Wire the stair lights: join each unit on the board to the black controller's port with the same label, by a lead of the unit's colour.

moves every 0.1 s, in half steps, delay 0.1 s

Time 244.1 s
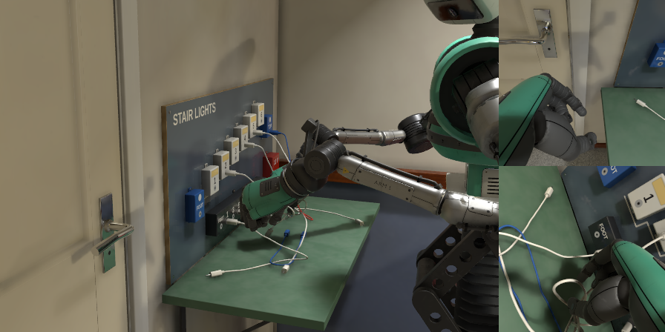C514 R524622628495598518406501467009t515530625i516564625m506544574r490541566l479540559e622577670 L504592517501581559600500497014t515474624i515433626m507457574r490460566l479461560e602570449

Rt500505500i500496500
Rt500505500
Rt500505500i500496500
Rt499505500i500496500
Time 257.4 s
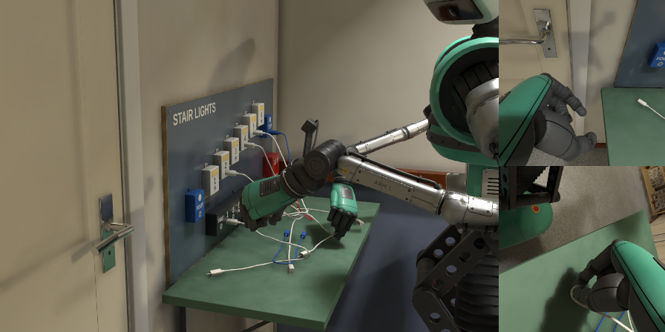C514 R563642637472595511512515402000t513544624i519552626m506545563r490543556l478542551e645564680 L504592517501581559600500497014t515474624i515433626m507457574r490460566l479461560e602570449

R517506512500510500500
R513504509500508500500
hold
R502500502
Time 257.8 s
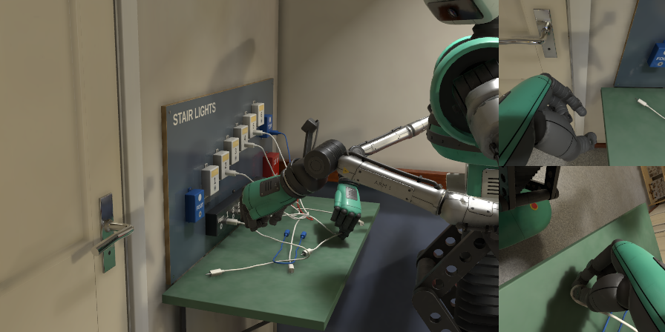C514 R566643639472595513507515401000t513544624i519552626m506545563r490543556l478542551e647562681 L504592517501581559600500497014t515474624i515433626m507457574r490460566l479461560e602570449

hold
hold
hold
R498500502498506500500t503511496i500488495m500500501r500500501
R494500503498514500500t502500499i499498498m500499505r500498503l500500502
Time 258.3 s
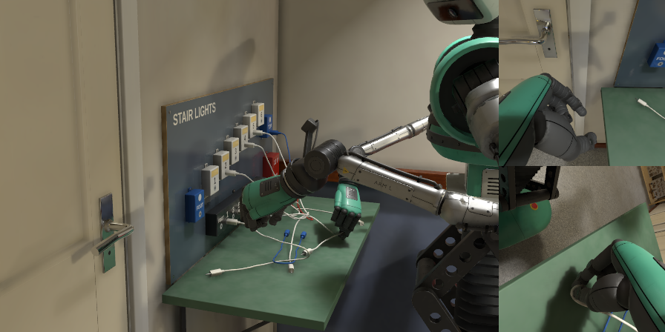C514 R566643639472595513507515401000t513544624i519552626m506545563r490543556l478542551e647562681 L504592517501581559600500497014t515474624i515433626m507457574r490460566l479461560e602570449

R492500503498520500500t502487500i499511500m500499509r500499505l501497505
R490500501500524500500t502483500i498515500m500501507r500498506l501497507
R486498501500530502500t502485501m500500502r500499504
R486496501500534502500t500489500m500500502r500500502l500500504
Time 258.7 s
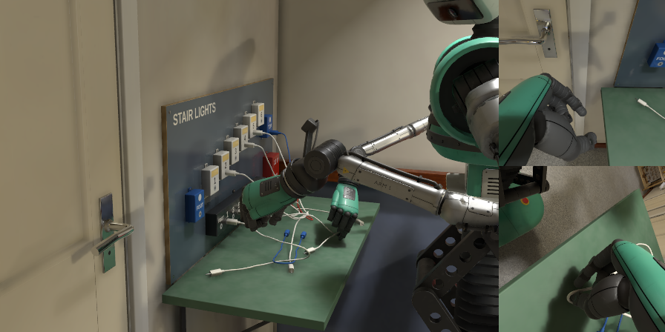C514 R564644640475595516491514401008t515531624i516564625m506545571r490541562l479539557e648562681 L504592517501581559600500497014t515474624i515433626m507457574r490460566l479461560e602570449

R486492501498536498500t500496500r500500502l500500502
R486488499498536496500t500499500r500500502
R488478499499536494500m500500502r500500502
R490466497497536494500t500501500r500500502
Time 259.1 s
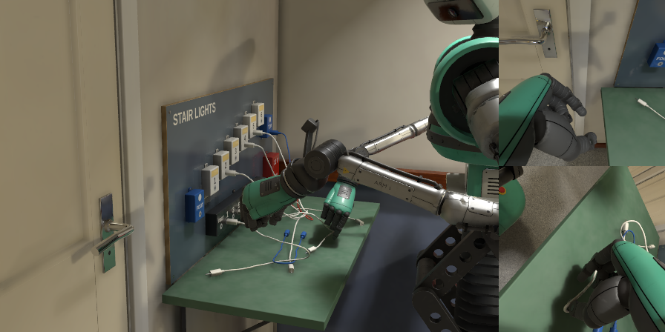C514 R561642640482596521466514407015t515525624i515568625m507544572r490541564l478539559e649561681 L504592517501581559600500497014t515474624i515433626m507457574r490460566l479461560e602570449

R495450493497536494500
R497440490497534494500
R499442488497532494500
R499452490496526496500
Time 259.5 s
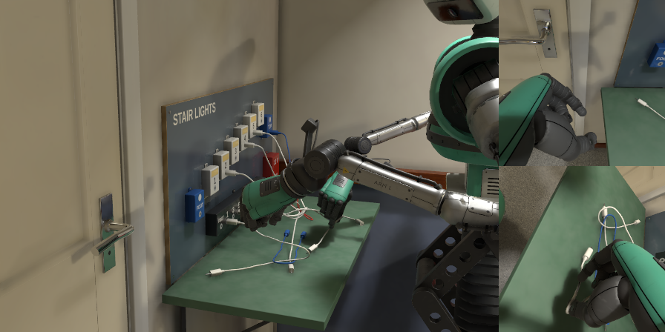C514 R560631639492597522444514418015t515526624i515568625m507544574r490540566l479539560e649558683 L504592517501581559600500497014t515474624i515433626m507457574r490460566l479461560e602570449

R501472494496516498500
R500490500
hold
R500500500
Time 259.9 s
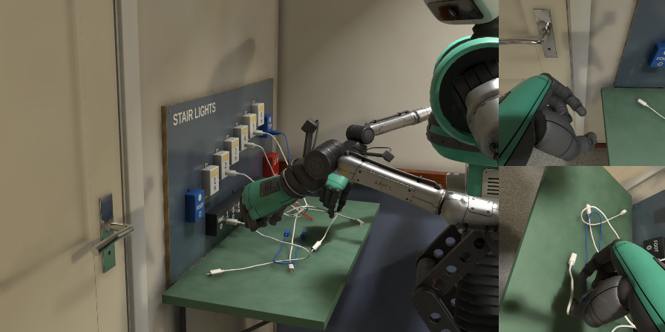C514 R560626638495598521436514424015t515526624i515568625m507544574r490541566l479539560e650556683 L504592517501581559600500497014t515474624i515433626m507457574r490460566l479461560e602570449

hold
R500500498
R495500493498508498500
R487502489494518497500
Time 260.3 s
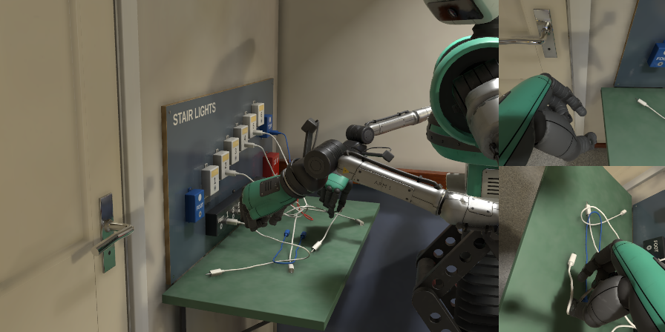C514 R560626637496598521436514424015t515526624i515568625m507544574r490541566l479539560e649557683 L504592517501581559600500497014t515474624i515433626m507457574r490460566l479461560e602570449

R483502484490526497500
R484502482490530495500
R486500483488532495500
R487498485488532497500
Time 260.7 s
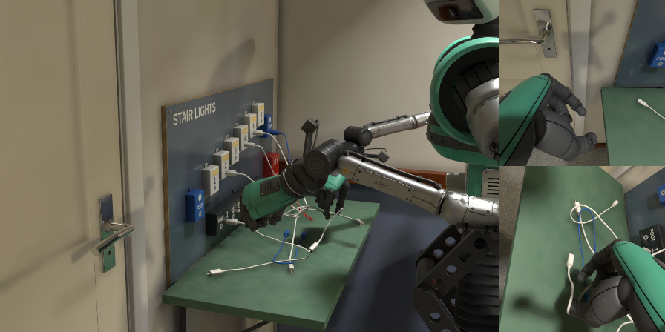C514 R557627634503599515423511437015t515526624i515568625m507544574r490541566l479539560e647563680 L504592517501581559600500497014t515474624i515433626m507457574r490460566l479461560e602570449

R491500487488530497500
R493500487488530499500
R493498489486530499500
R493496487486530499500
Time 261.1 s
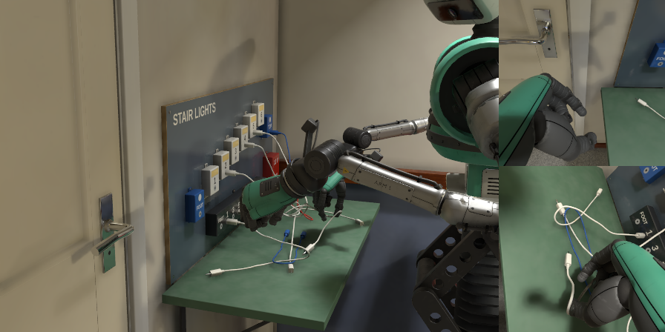C514 R555627631507600505411508456015t515526624i515568625m507544574r490541566l479539560e648566678 L504592517501581559600500497014t515474624i515433626m507457574r490460566l479461560e602570449

R495496489486528501500
R495496491488528501500
R497496492490524501500
R499498494492518501500
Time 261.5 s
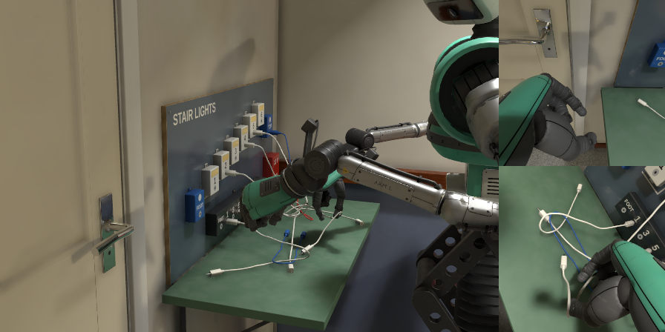C514 R554626628506600494403505475015t515526624i515568625m507544574r490541566l479539560e650569677 L504592517501581559600500497014t515474624i515433626m507457574r490460566l479461560e602570449

R498498496496510500500
R500500498498504500500
hold
hold
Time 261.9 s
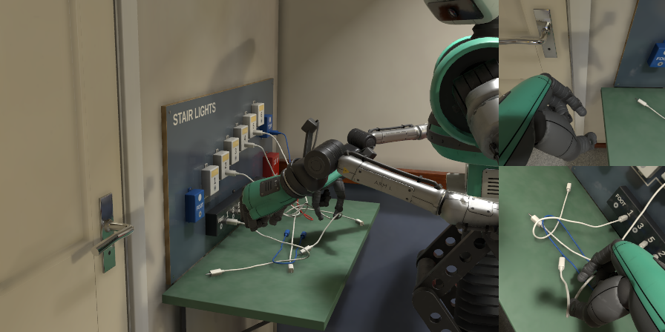C514 R554626627505599490402503481015t515526624i515568625m507544574r490541566l479539560e650570676 L504592517501581559600500497014t515474624i515433626m507457574r490460566l479461560e602570449

R500488500496510500500
R498476500492522501500
R496472498488530501500
R496474496488532501500
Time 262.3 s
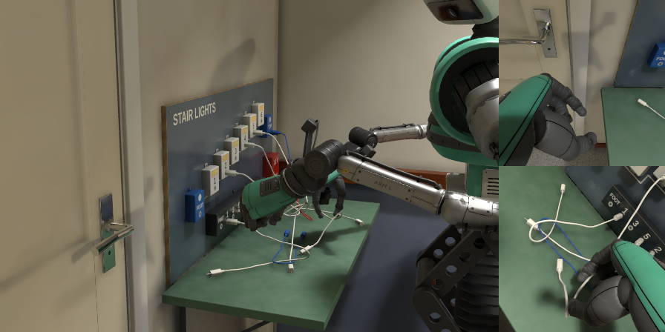C514 R554623627504599486400502492015t515526624i515568625m507544574r490541566l479539560e652570676 L504592517501581559600500497014t515474624i515433626m507457574r490460566l479461560e602570449

R497478494488532503500
R497480492488532503500e509514489
R497484490488534503500e507520485
R495486489488534503500e508526479
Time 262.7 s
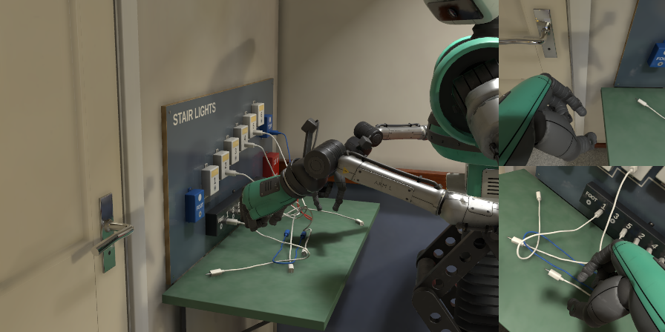C514 R553618626497597476401501516015t515526624i515568625m507544574r490541566l479539560e654573673 L504592517501581559600500497014t515474624i515433626m507457574r490460566l479461560e602570449

R497490490488532503500
R497494490490530503500
R497496490492526503500
R499496490494520503500
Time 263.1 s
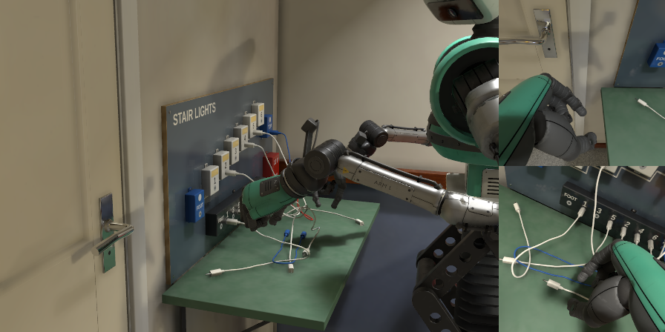C514 R551616623489595470408501538015t515526624i515568625m507544574r490541566l479539560e656579667 L504592517501581559600500497014t515474624i515433626m507457574r490460566l479461560e602570449

R501498494496512502500
R500500498
hold
hold
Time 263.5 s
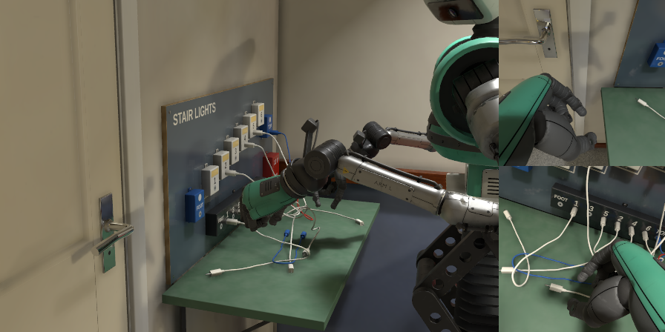C514 R551616622485594469411501545015t515526624i515568625m507544574r490541566l479539560e656581665 L504592517501581559600500497014t515474624i515433626m507457574r490460566l479461560e602570449

R493512489494496503500
R484528478487492507500
R473548471481490508500
R467564471475488510500
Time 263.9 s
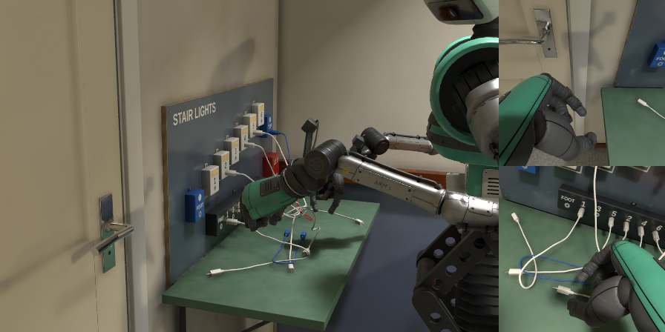C514 R548621618484590460409501541015t515526624i515568625m507544574r490541566l479539560e656583663 L505592517501581559600500497014t515474624i515433626m507457574r490460566l479461560e602570449

R467570485475488510500
R474566500479490508500
R481552508485494507500
R487536509491496505500
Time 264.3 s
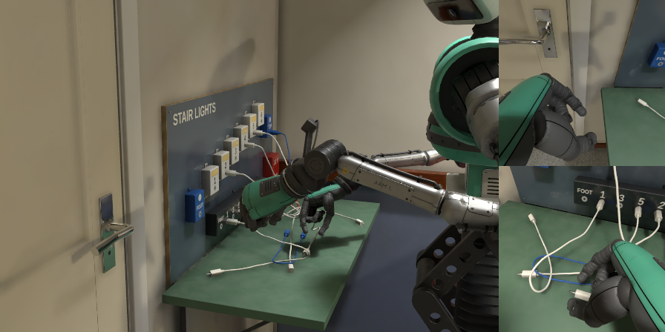C514 R542635616482582446406501534015t515526624i515568625m507544574r490541566l479539560e654585662 L504592517501581559600500497014t515474624i515433626m507457574r490460566l479461560e602570449

R493518505
hold
hold
hold
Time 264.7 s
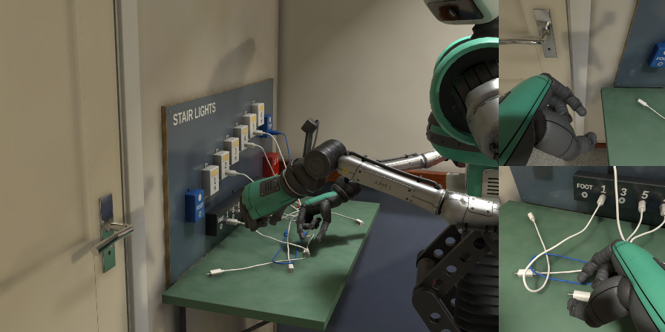C514 R541637616481581445406501533015t515526624i515568625m507544574r490541566l479539560e653584663 L504592517501581559600500497014t515474624i515433626m507457574r490460566l479461560e602570449

hold
hold
hold
hold
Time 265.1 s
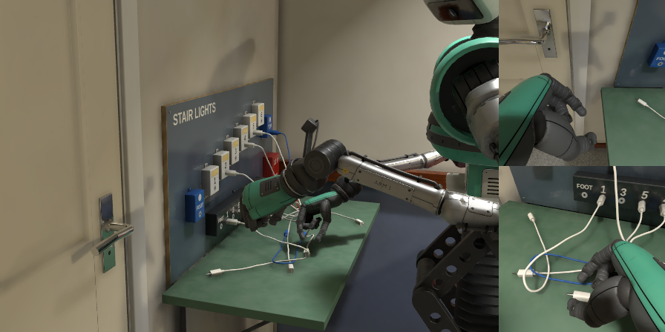C514 R541637616481581445406501533015t515526624i515568625m507544574r490541566l479539560e653585663 L504592517501581559600500497014t515474624i515433626m507457574r490460566l479461560e602570449

R495514508498492500500t500501500i500498500
R491532513498484500500t501506499i501494499m500500499r500500499l500500499
R488544517500482498500t500501500i500499500m500500501r500499500l501500500
R491544511500486500500t501506499i501494499m500500499r500500499l500500499
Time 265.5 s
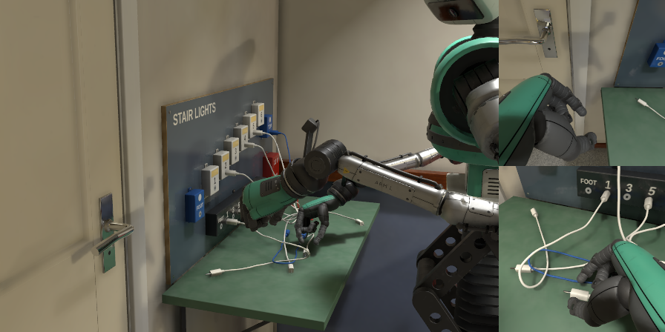C514 R540642618487581443403501524010t515529624i516564625m507544574r490540566l479539559e648582667 L504592517501581559600500497014t515474624i515433626m507457574r490460566l479461560e602570449

R495534506500492500500t500499501i499501501m500500501r500500501l500500501
R500520500t500503499i500496499m499500500r499500500l500501500
R500508498t499497501i499503501r500500501l501500501
hold
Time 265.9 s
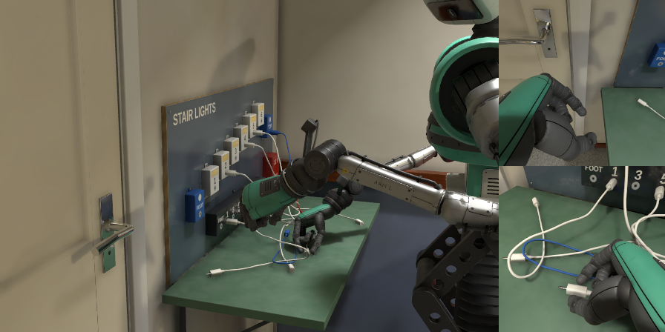C514 R539647619489581442402501521007t516531624i516562625m506544574r490540566l479539559e645582667 L505592517501581559600500497014t515474624i515433626m507457574r490460566l479461560e602570449

Rt499497501
Ri499503500
Rt499501500i500497500
R502506498t499504500i500495500
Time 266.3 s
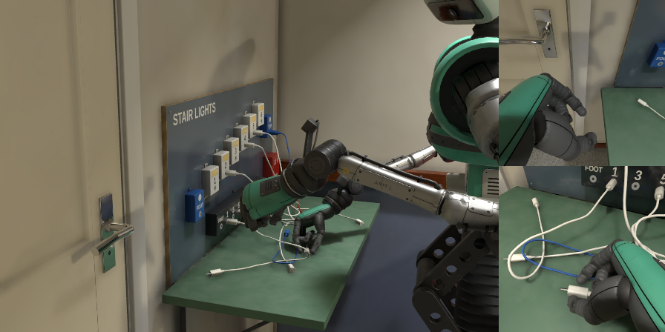C514 R539647619489581442402501521009t516530624i515564625m506544574r490540566l479539560e645582667 L504592517501581559600500497014t515474624i515433626m507457574r490460566l479461560e602570449

hold
Rt499505500i500494500
Rt499505500i501494500
Rt499505500i501493500
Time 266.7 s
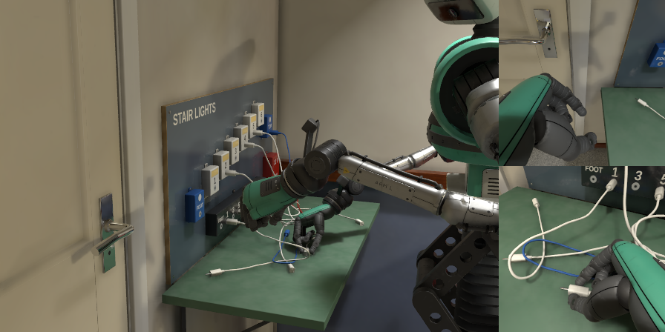C514 R539647619488581442402501521003t516533625i516559626m506544574r490540566l479539560e645582667 L505592517501581559600500497014t515474624i515433626m507457574r490460566l479461560e602570449

Rt499505499i501493498r500500499l500500499
Rt500512496i502487495m501500498r500500497l500500498
Rt500518494i503481493m501500497l500500497
Rm500500497r500500497
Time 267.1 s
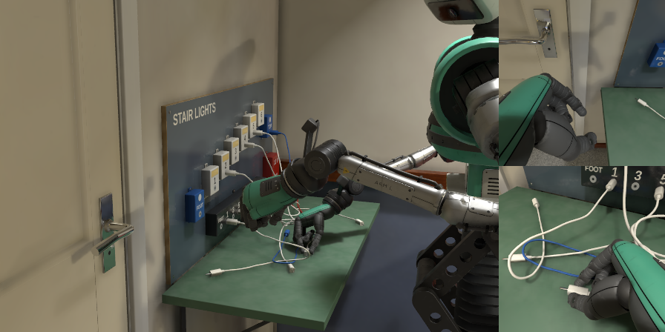C514 R539647619488581442402501521001t517534625i516557626m506544572r490540564l479539558e645582667 L505592517501581559600500497014t515474624i515433626m507457574r490460566l479461560e602570449

Rt500518494m500500497r500500497l501500497
Rm500500497r500500497
hold
R502504498m500500497r500500497l500500498
R503496492
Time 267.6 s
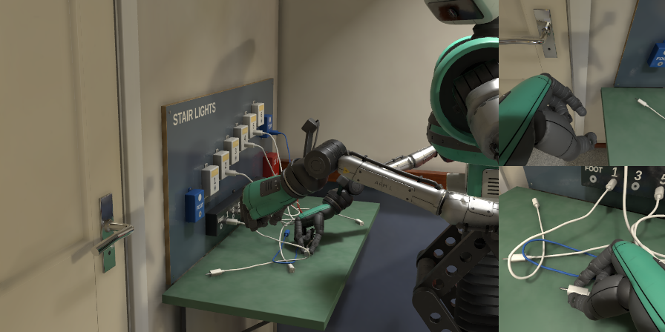C514 R539647619488581442402501521001t517534625i516556626m506544568r491540561l479539555e645582667 L505592517501581559600500497014t515474624i515433626m507457574r490460566l479461560e602570449

R502480480498502500500m500500497r500501497l500501498
R496450461498514498500t500516495i502484494m500500497l500501498
R491428449498530498500t500511497i502489496
R482428452498548498500m500501498r499501499l500501499
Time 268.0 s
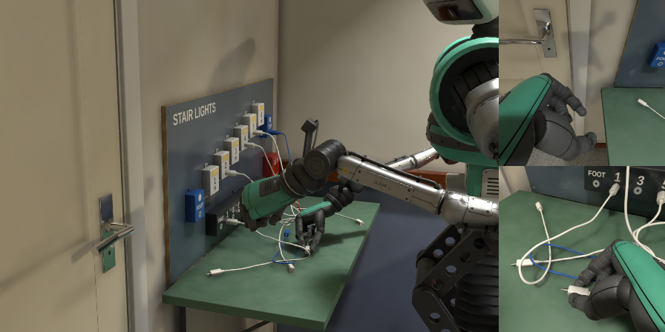C514 R538640613486581443404502527001t515534625i516556626m506544565r491541558l479540552e649587661 L504592517501581559600500497014t515474624i515433626m507457574r490460566l479461560e602570449

R476440462498558496500t501513497i502488496
R469454471498564496500t501514496i502486495r499501499l500501499e498562371
R464462478498564498500t501516495i502485495r500501499l500501499e482550372
R457468484498564498500t501517494i503483494e465538378
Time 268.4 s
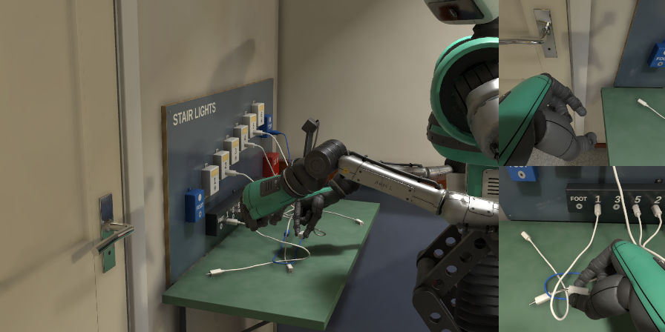C514 R532629606465580452423505564002t515534625i516556626m506545563r490542557l478541551e649600635 L505592517501581559600500497014t515474624i515433626m507457574r490460566l479461560e602570449

R453474485498562498500t501518494i503482493r500501499e440524410
R445480491498562500500e417510448
R436488498500562500500e398500472
R429494507502562500500t502518494e383490481
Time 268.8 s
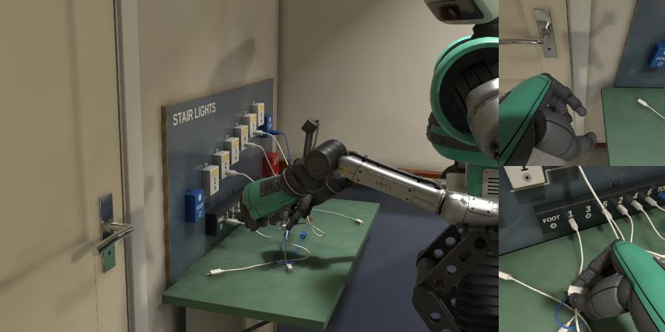C514 R521624605448580471459507591001t515534625i516556626m506545563r490543556l478542551e632603622 L505592517501581559600500497014t515474624i515433626m507457574r490460566l479461560e602570449

R426496515502562500500e377478486
R425500527504562500500e375466488
R426502537508558501500e379454482
R434504542508550499500e393446486
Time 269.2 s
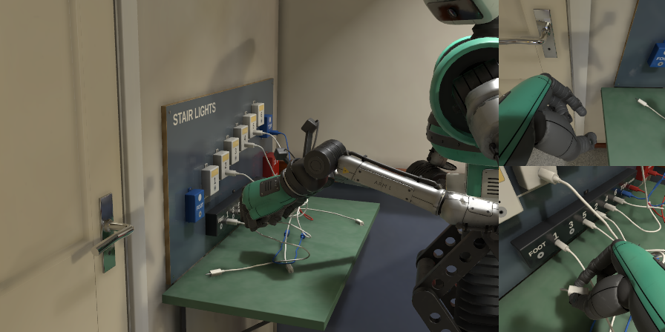C514 R505624610441581499503504600001t515534625i516556626m506545563r490543556l478542551e606596619 L504592517501581559600500497014t515474624i515433626m507457574r490460566l479461560e602570449

R445504545508540499500e410444495
R469504549508528499500e443460513
R493504554506516499500e473478528
R505504553502510498500t502515495i503484494m500500499e493492529
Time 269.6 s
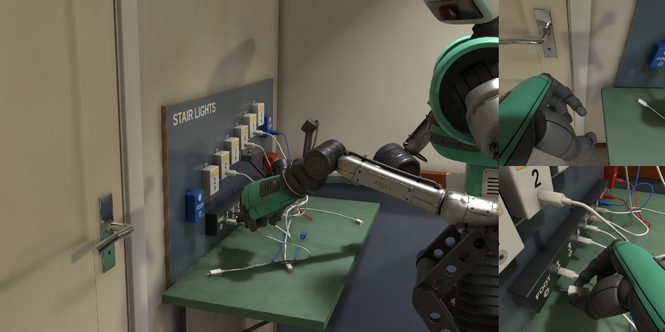C514 R496624620443580518528498596001t515534625i516556626m506545563r490543556l478542551e594588620 L504593517501581559600500497014t515474624i515433626m507457574r490460566l479461560e602570449

R507504551502506498500t501511497i502488496e502498526
R509508549502504498500t501510497i502490497m500500501r500500501l500500501
R512508547
R510516539m500499502
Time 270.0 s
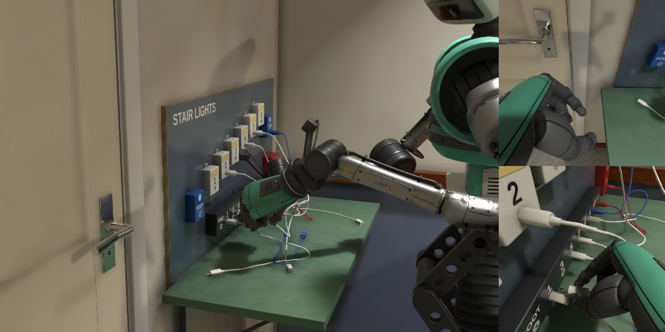C514 R498626632446580524534495594002t515534625i516557627m506545563r490543556l478542551e595588627 L504592517501581559600500497014t515474624i515433626m507457574r490460566l479461560e602570449

R507524531r500500501l501499501
R506526521
R503522510
R502512504
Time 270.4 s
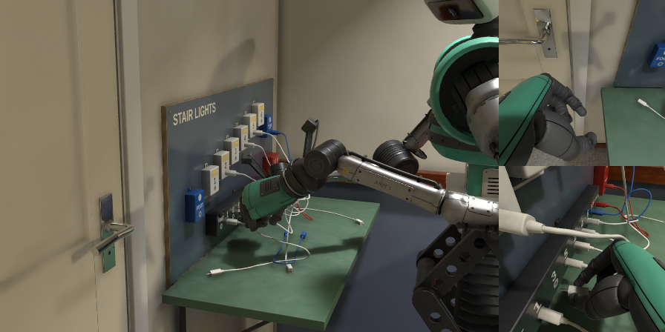C514 R499631638446581524534495594002t515534625i516557627m506544565r490542558l479541552e597589629 L504592517501581559600500497014t515474624i515433626m507457574r490460566l479461560e602570449

hold
hold
hold
R500500500
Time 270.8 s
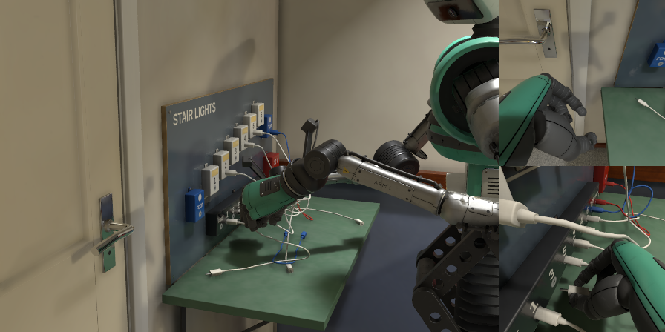C514 R499632638446581524534495594002t515534625i516557627m506544565r490542558l479541552e597589629 L504592517501581559600500497014t515474624i515433626m507457574r490460566l479461560e602570449

R500500500502502500500
R498498502502510500500
R494494501500518502500
R494494501500520502500
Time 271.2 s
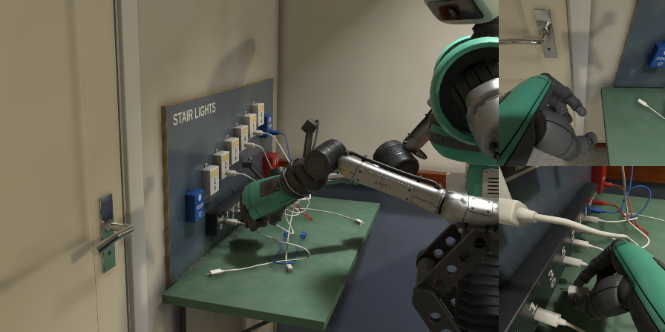C514 R499631638447580527538494592002t515534625i516557627m506544565r490542558l479541552e595588627 L504592517501581559600500497014t515474624i515433626m507457574r490460566l479461560e602570449

R494494501502518502500
R492496503
R490496503500504502500
R489500505e487490505
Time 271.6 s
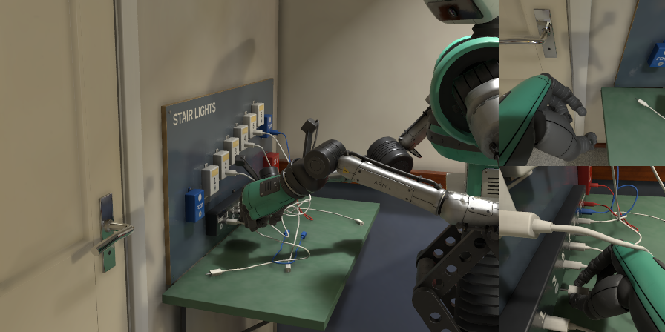C514 R498631639449579533547494588002t515534625i516557627m506544565r490542558l479541552e591585623 L504592517501581559600500497014t515474624i515433626m507457574r490460566l479461560e602570449

R492500503e489490507
hold
Rt502511497i501488496
R498500502t502512496i502486495l500501500
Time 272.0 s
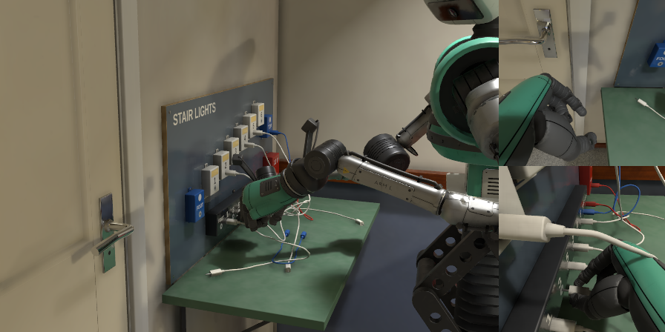C514 R496630639448579533548495588001t514534625i516557627m506544565r490542558l479541552e589584624 L505592517501581559600500497014t515474624i515433626m507457574r490460566l479461560e602570449

Rm500501499r500500499l500501499
R496500500t502511497i502488496
R492500499500504500500t503513497i502487496
R490500501500506500500t503514496i502486495m500500499r500501499e481482492
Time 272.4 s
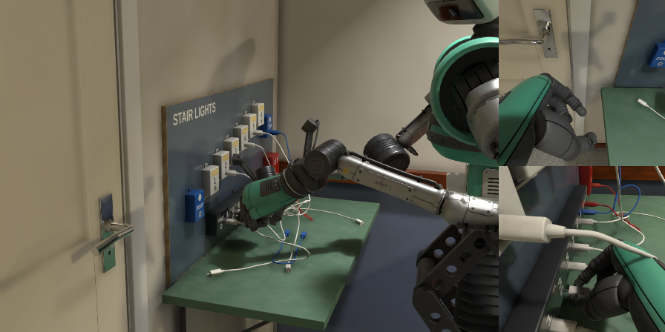C514 R496631640449579533548495588002t514534625i516557626m506545564r490542557l478542552e588583623 L505592517501581559600500497014t515474624i515433626m507457574r490460566l479461560e602570449

R488500501500504502500t503516495i502484494e480482498
R488500503t504516495i503481493e486486501
R488500503t504517495e490492501
Rt505516495
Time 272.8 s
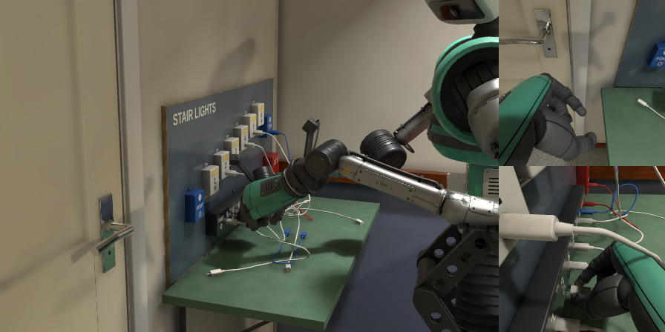C514 R495630639449579535550495586001t513535625i516557627m506545563r490543556l478542551e586581624 L505592517501581559600500497014t515474624i515433626m507457574r490460566l479461560e602570449

hold
R496502504500500500500
hold
Rt503511497i502487496
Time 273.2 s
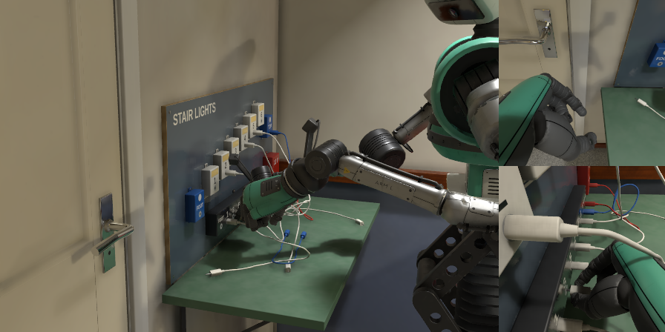C514 R495630640449579535551495586001t513536625i516557627m506545563r490543556l478542551e586581624 L505592517501581559600500497014t515474624i515433626m507457574r490460566l479461560e602570449

R498500502t501503499i501497499
R502500502t500499500i500501500
R502502500t500499500i500501500
R506502499500496500500t500499500i499502500
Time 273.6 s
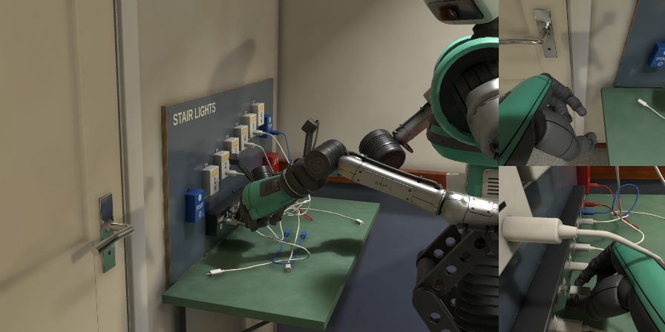C514 R495630640449579535551495586004t513534625i516559627m506545563r490543556l478542551e586581624 L504592517501581559600500497014t515474624i515433626m507457574r490460566l479461560e602570449

R514504497498488498500t500498500i499503500e521514530
R524506496499480494500t501494500i499507499m500500502r500499502l500499501e531520549
R527504495499476494500t501493500i499507499m500501504r500500504l500498504e537522550
R525506494499476494500t502496500i500504499m500500505r500499504l500499503e536520540
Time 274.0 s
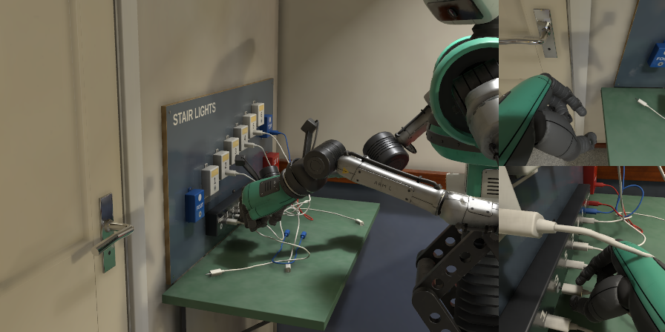C514 R498631639448580529541494591009t513530625i515563626m507545564r490542557l478541552e590584630 L504593517501581559600500497014t515474624i515433626m507457574r490460566l479461560e602570449

R512502497t501500499m500498507l501499506
Ri500499500r500497504l501499504
R500500498m500499504r500498504l501499504
hold
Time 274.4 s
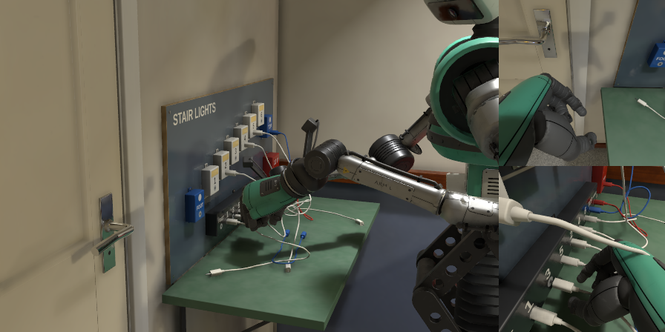C514 R501632638447581524534494594011t515529624i515566626m507543572r490540563l479539558e595586635 L504592517501581559600500497014t515474624i515433626m507457574r490460566l479461560e602570449

Rt500503500i500495499m500500502r500500503
R500498500498500502500i501493500
Rt501503501i501494500
R500498500t500503500i500495500
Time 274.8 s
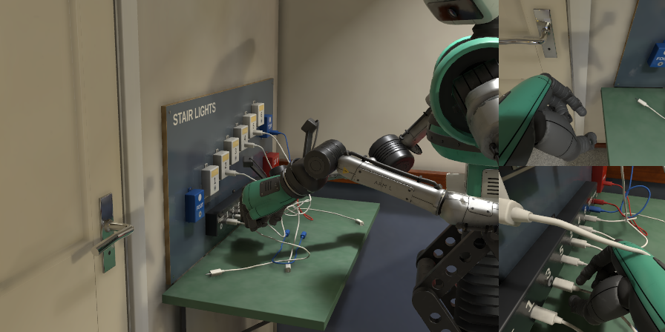C514 R501632638447581523534495594005t515531624i516560626m507543574r490540566l479539559e595586635 L504592517501581559600500497014t515474624i515433626m507457574r490460566l479461560e602570449

Rt500504500i500494500
Rt500505500i501494500
Rt500504500i501493499
Rt500504500i500498499
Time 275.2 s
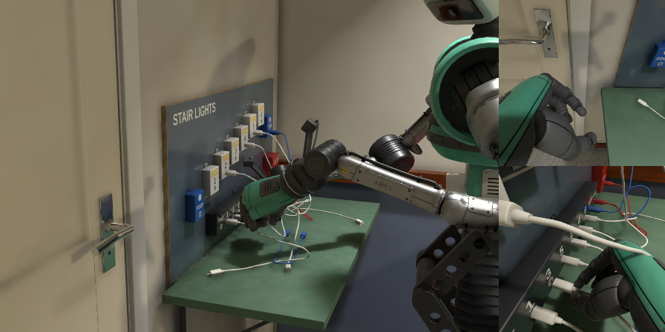C514 R501631638447581523534495594000t515535625i516555626m507543574r490540566l479539559e595586635 L504592517501581559600500497014t515474624i515433626m507457574r490460566l479461560e602570449

R498498500t500502499i500495499
R494498501t501510497i502488496m500500499r500500498l500500499
R490496501t502516494i504481493m500500497r500500497l500500497
R486496501t502519493i504479491l501500497
